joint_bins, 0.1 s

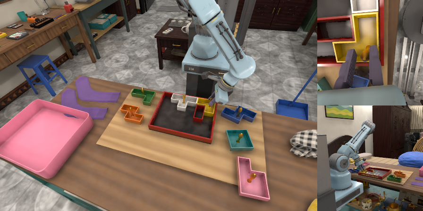R joints 9 51 49 124 -95 77 -29, 444 107 66, 8 -44 -90, -98 -17 0, 24. Torso joints 511. Base. Camera 1033 124 625, -62 -30 -72, -36 93 -8

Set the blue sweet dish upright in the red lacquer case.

130 121 132 129 134 129 123 85 128 128 128 128
